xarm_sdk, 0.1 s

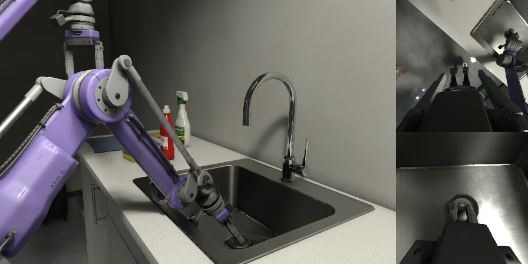R 524 -495 762, 34 -47 -81, -81 -58 -1, 20. L 407 -70 1237, 0 0 -100, 0 -100 0, 80. Camera -303 -576 1263, 95 24 -20, 25 -97 0
right.set_servo_cartesian([524.4, -494.6, 762.5, -179.5, -35.5, -54.8])
right.set_gripper_position(208)
left.set_servo_cartesian([407.4, -70.1, 1237.0, 180.0, 0.0, 0.0])
left.set_gripper_position(850)

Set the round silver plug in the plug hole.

right.set_servo_cartesian([524.7, -495.6, 762.5, -179.5, -35.5, -54.9])
right.set_gripper_position(378)
left.set_servo_cartesian([407.5, -70.2, 1237.0, 180.0, 0.0, 0.0])
